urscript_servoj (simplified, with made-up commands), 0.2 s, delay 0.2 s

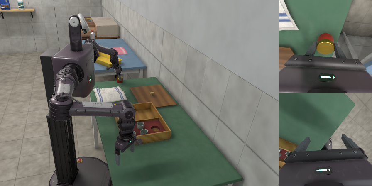R joints 100 79 -109 103 -81 0 -36, 416 -420 160, 0 0 -100, -50 -86 0, 110. L joints 107 112 -131 62 -50 12 69, 192 756 43, 24 10 -97, -39 92 -1, 59. Torso joints 780. Base. Camera 529 -1316 1027, -6 88 -48, 100 9 5
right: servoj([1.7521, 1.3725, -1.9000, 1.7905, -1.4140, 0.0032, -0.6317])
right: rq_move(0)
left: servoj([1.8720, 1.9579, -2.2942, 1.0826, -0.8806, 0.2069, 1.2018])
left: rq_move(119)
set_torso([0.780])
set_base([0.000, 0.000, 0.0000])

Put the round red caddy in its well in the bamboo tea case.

right: servoj([1.7519, 1.3740, -1.9001, 1.7905, -1.4134, 0.0032, -0.6333])
left: servoj([1.7800, 2.0066, -2.0984, 1.1736, -0.9835, 0.1551, 1.1885])
left: rq_move(138)
set_base([0.000, 0.000, -0.0002])
